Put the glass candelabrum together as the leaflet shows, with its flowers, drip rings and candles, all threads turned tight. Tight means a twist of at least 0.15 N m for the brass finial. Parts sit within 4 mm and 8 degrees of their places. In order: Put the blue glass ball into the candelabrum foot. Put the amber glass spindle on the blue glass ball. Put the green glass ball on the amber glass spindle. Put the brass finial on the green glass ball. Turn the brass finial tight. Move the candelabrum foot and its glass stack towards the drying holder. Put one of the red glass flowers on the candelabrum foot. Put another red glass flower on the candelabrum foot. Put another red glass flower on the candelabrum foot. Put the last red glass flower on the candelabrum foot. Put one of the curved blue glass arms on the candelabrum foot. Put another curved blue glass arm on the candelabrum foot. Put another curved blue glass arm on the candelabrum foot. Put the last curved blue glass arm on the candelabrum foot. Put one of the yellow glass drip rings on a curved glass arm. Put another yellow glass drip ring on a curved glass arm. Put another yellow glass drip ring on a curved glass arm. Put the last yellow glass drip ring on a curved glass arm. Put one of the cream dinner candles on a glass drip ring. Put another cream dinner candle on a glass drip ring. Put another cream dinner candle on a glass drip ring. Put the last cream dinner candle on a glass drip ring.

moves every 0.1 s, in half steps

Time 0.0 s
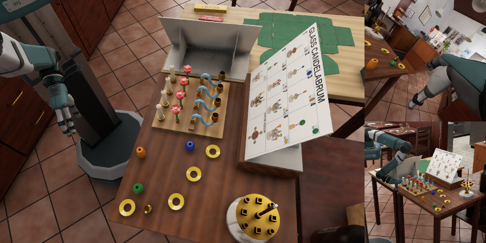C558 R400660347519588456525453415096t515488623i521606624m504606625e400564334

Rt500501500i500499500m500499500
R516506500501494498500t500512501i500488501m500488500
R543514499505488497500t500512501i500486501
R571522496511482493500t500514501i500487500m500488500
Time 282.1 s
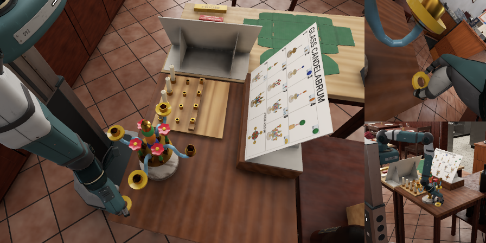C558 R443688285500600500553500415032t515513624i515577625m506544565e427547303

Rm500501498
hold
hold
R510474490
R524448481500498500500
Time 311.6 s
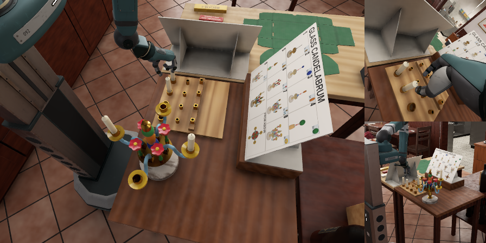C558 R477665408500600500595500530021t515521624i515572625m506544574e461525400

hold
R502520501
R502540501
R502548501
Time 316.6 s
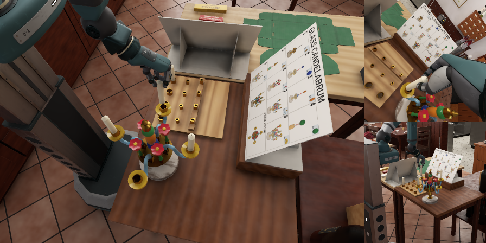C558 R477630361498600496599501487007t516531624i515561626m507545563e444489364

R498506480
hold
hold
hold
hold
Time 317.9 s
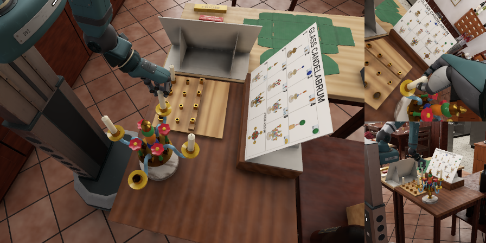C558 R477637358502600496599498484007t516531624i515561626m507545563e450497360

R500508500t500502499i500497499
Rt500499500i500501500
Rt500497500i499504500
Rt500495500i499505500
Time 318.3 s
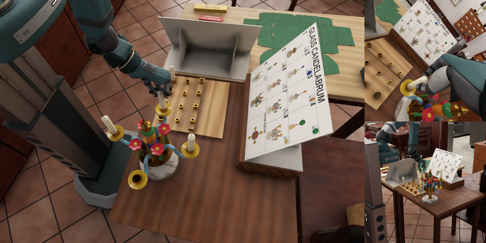C558 R477638358502600496599497484011t516528624i515563626m507545563e451498360

Rt500491500i500510500m500499505
Rt500495500i500507500m500499504
Rm500499507
Rt499501500m499499507
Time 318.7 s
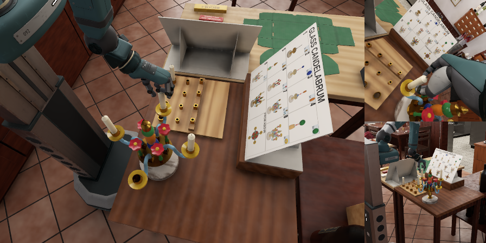C558 R477638358502600496599497484020t516522624i515571626m507543569e451498360

Rm499500506
Rm500500502
Rm500500502
Ri500499500
R498496499
R497478495500502500500
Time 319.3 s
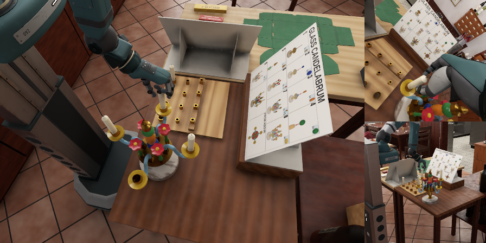C558 R477638358502600496599497484019t515523624i515571626m506543574e451498360

R498462493t500498500i500501500
R502462510500496500500m500501500
R504474532500490500500
R510492563500482500500
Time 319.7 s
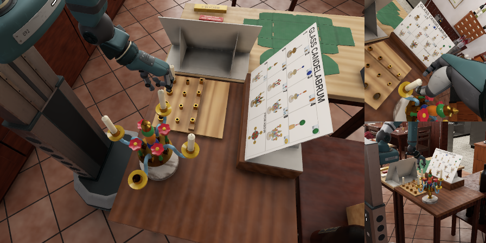C558 R477631360502600496599497486021t515521624i515572626m506544574e446491363

R514508584502478501500
R513520594502474501500
R512526598502474501500
R508532600503474503500
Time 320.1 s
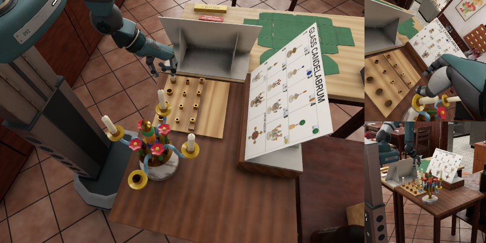C558 R480634379502600497600498505022t515521624i515572626m506544574e449494375

R507538602504476501500
R505542598504478501500
R503544596503478503500
R502548595502478501500
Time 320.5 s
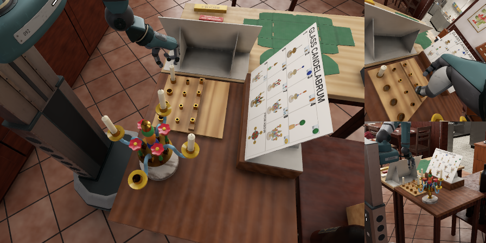C558 R481643399500600499598500522022t515521624i515572626m506544574e454502390

R499552592503478500500
R499556590503480500500
R498560584502482501500
R497558570502484501500
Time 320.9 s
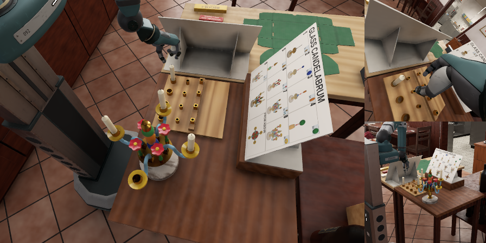C558 R481655418500600500593500537022t515521624i515572626m506544574e456514404

R495552556501488498500
R496540536501492498500
R499528520500496500500
R498514509
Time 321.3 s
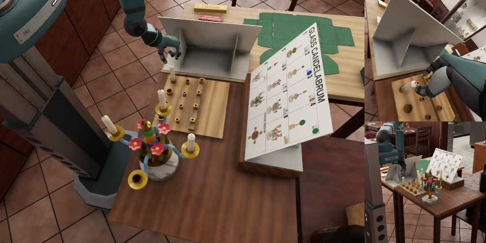C558 R481664426500600500590500543022t515521624i515572626m506544574e456523410

hold
hold
R500500500
hold
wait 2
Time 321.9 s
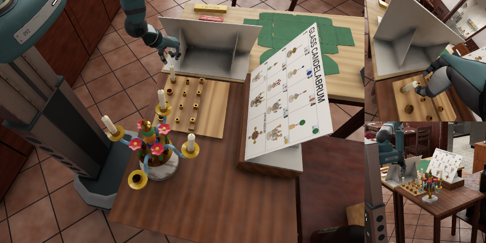C558 R481665426500600500590500543022t515521624i515572626m506544574e456524410

R500518500
R502538501
R502548501
R500546500
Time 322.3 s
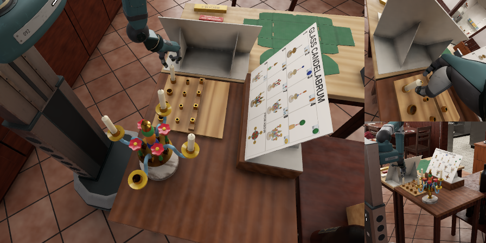C558 R481672426500600500590500543022t515521624i515572626m506544574e458531411

R498536499
R498524499
R500512500
hold
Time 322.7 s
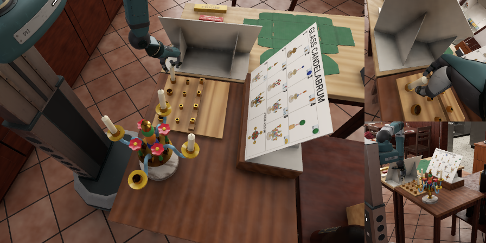C558 R481678426500600500590500543022t515521624i515572626m506544574e458537411

hold
Rt500505500i500494500
hold
Rt500505500i500493499
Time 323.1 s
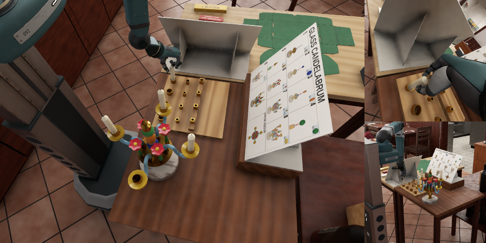C558 R481677426500600500590500543015t515525624i515567626m506544574e458537411

Rt500504500i500493499
Rt500504500
Rt500504500i500496500
Rt500504500i500497500
Rt500501500i500499500
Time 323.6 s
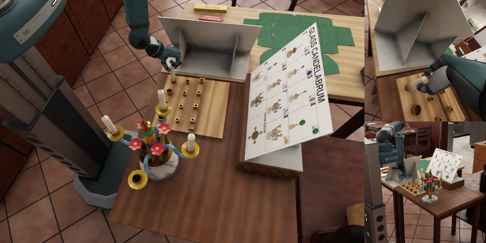C558 R481677426500600500590500543008t515529624i515562625m506544574e458537411

Rt501504499i501496499m500500499
Rt501508497i501492497m500500497
R500498500t501509497i502491497
R500486500t500510497i501490497m500500497
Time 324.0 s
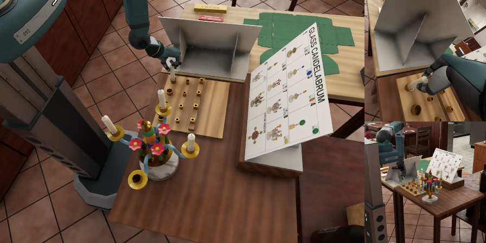C558 R481677426500600500590500543007t515530624i516561625m506544572e458536411

R500476500m500500497
R500472500m500500497
R500470500500500500500m500500497
R498466499
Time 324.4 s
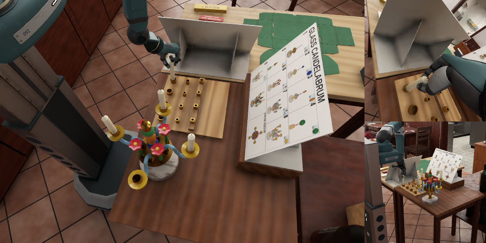C558 R481672426500600500590500543007t515530624i516560625m506544568e458531411

R500464500t501510498m500500497
R500470500
R498480499m500500497
R500488500
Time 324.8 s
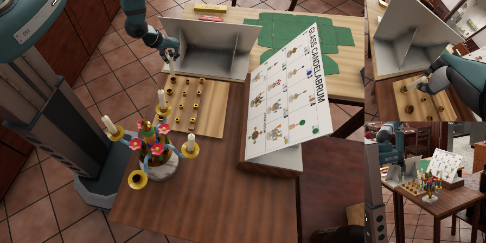C558 R481665426500600500590500543007t515530624i516561625m506544565e456525410

hold
Rm500501498
hold
hold
R505474491500502500500
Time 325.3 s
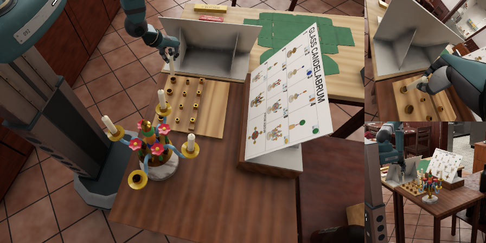C558 R481664426500600500590500543007t515531624i516561625m507545562e456524410

R509448479500506500500
R514432457500512500500
R521430437500516500500
R525434422500520500500
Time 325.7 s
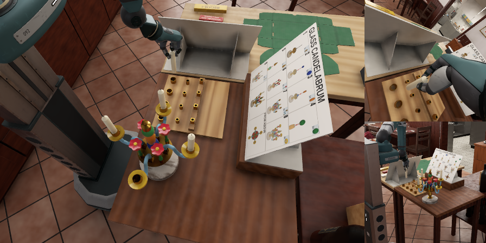C558 R485650416500600500594500534007t515531624i516561625m507545562e455511403

R524440414500524500500
R522444407500526500500
R521450403499526502500
R515454401499526502500
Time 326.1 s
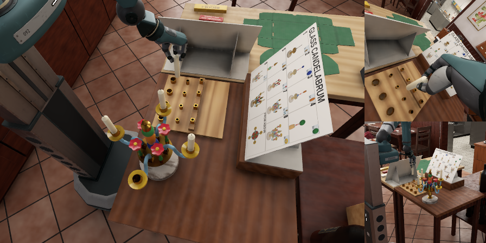C558 R489638397500600501599500515007t515531624i516561625m507545562e452499388

R512456398500526500500
R509460395500528500500
R505464393500528500500
R500466391500528503500
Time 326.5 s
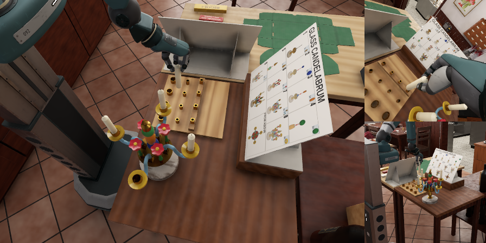C558 R490630376500600502600500495007t515531624i516561625m507545562e447491375

R495468392500528503500
R491470391500528500500
R487474390500530500500
R482476389500530500500
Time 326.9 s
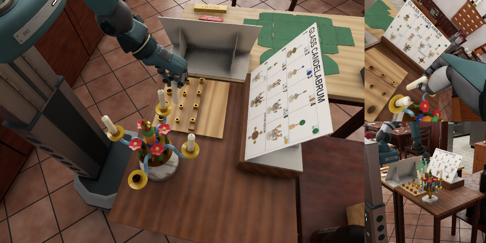C558 R488624354500600503596501473007t515531624i516561625m507545562e441486362

R477480390499528502500
R472482389499528502500
R468486391500530500500
R464490393500530500500
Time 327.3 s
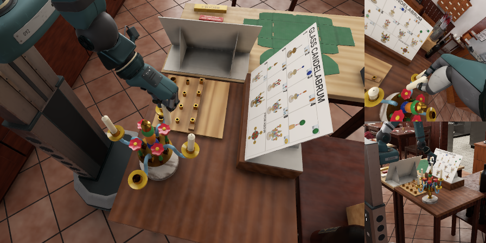C558 R483620331500600503588502453007t515531624i516561625m507545562e434483352

R459494393500528500500
R452498395500528500500
R446504399500528500500
R442514403500528500500
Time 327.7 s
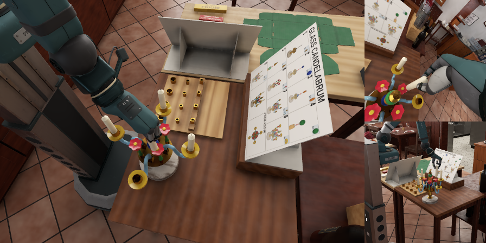C558 R473620311501600504576502436007t515531624i516561625m507545562e428483342

R440524409500526500500
R443534424500522500500
R451540444500518500500
R464538465500512500500
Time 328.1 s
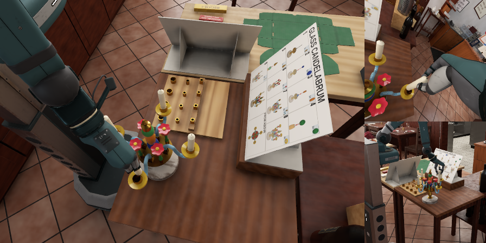C558 R462627297501600504565503424007t515531624i516561625m507545562e425488330

R478528482
R489514494
hold
R498500499500500500500
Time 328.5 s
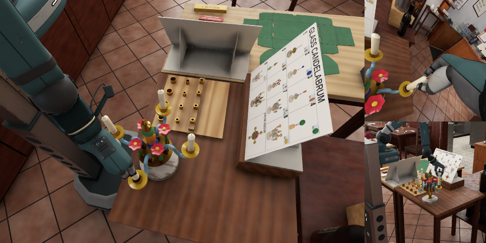C558 R460630296501600504564502423007t515531624i516561625m507545562e426491327

hold
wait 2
R498506499
R500512497
R501514498
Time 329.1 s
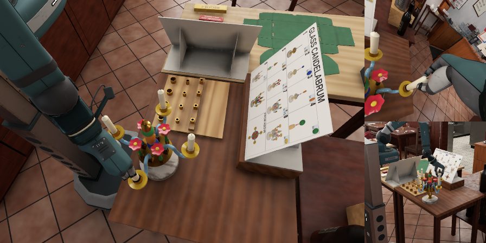C558 R460631295501600504564502423007t515531624i516561625m507545562e426492326

R500516500
R500522503
R500526503
R500524503
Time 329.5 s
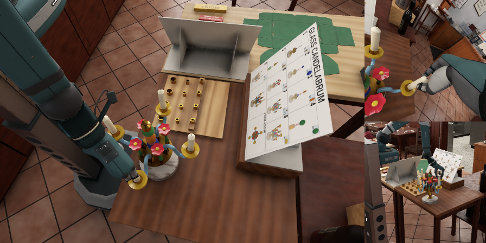C558 R460636296501600504564503423007t515531624i516561625m507545562e429496324

R500516500t501507498i501493498
R500508500t500502499i500498499
Rt500499500i500501500
Rt500497500i500503500
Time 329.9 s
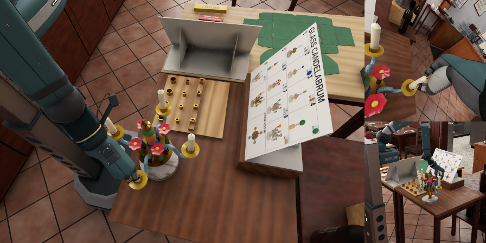C558 R461638296501600504564502423009t515529624i515562625m507545562e430498323

Rt500495500i500505500
Rt500493500i500509500m500499505
Rt500495500i500507500m500499504
Rt500498500m500500506
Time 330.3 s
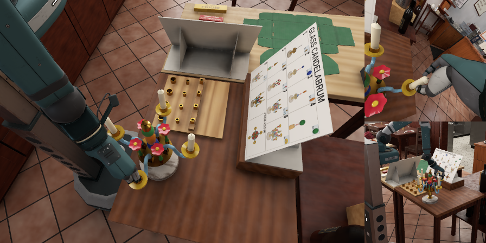C558 R461638296501600504564502423019t515523624i515570625m507544566e430498323

Rm500500506
Rm500500506
Rm500499505
Rm500500502
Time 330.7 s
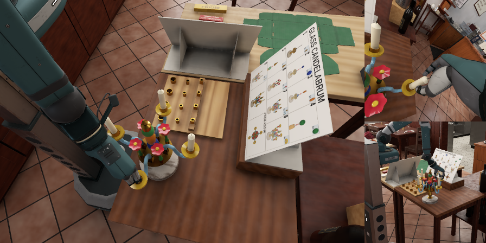C558 R461638296501600504564502423019t515523624i515571625m507544573e430498323

Rm500500501
R500496500
R499480502
R499458502t500493500i499507500
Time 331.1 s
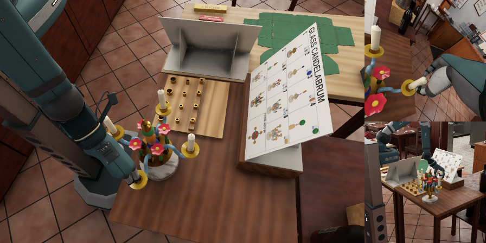C558 R460635296501600504564503423020t515523624i515571625m507544574e429496324

R500434500t500481500i499518500
R501418498
R501410498i500510500
R501408498
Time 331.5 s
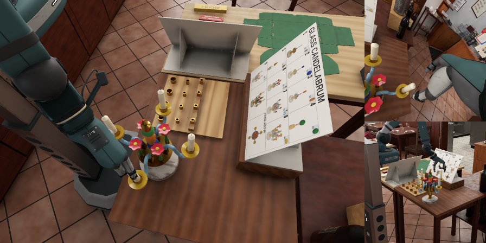C558 R461618296501600504564502423046t515505624i515589625m507544574e421483333

R501418498
R501434498
R501454498
R501470498
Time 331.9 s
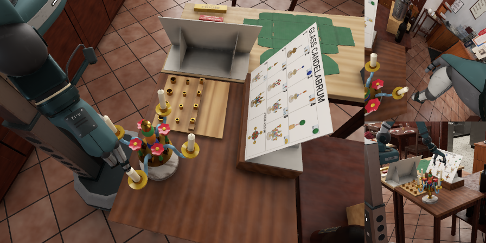C558 R461605295501600504564502423048t515504624i515589625m507544574e412474342

hold
R500496500
hold
hold
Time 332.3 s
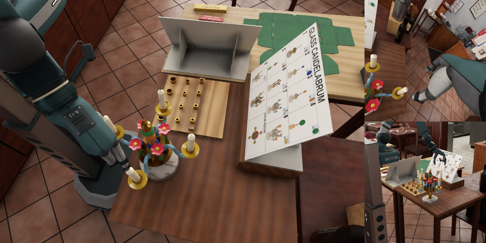C558 R461604295501600504564502423048t515504624i515589625m507544574e411473343

hold
hold
hold
hold
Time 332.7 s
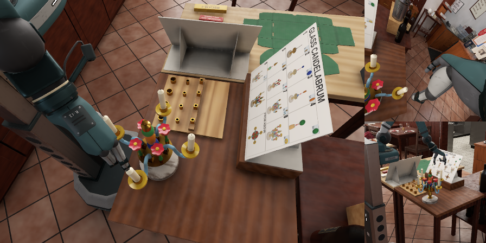C558 R461604295501600504564502423048t515504624i515589625m507544574e411473343

done
